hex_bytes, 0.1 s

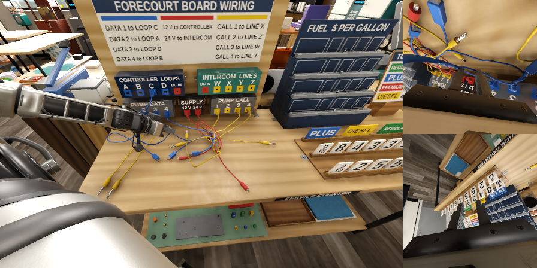R 493 230 89, 34 77 55, -85 0 52, 27. L -135 408 467, 51 66 55, -79 10 61, 27. Base. Head 32 43. Camera 471, 0 68 73, 100 0 0

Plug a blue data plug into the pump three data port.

800800800800800800C007F680980380080A812C1C800800800800800
